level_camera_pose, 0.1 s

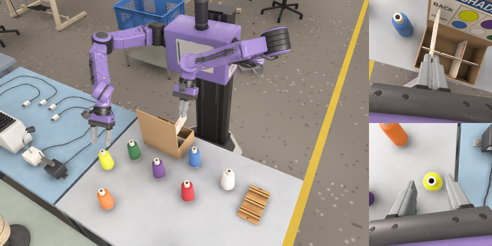R -392 859 736, -16 85 -51, -95 0 30, 52. L -53 822 846, -18 88 -44, -92 1 40, 2. Base. Camera 1007, -4 72 69, 100 5 0
R402715434484585449405500530052 L487705461482588456408501540002 B500500500

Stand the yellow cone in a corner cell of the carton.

R402715434483584449405500531052 L479713464475588459414500552000
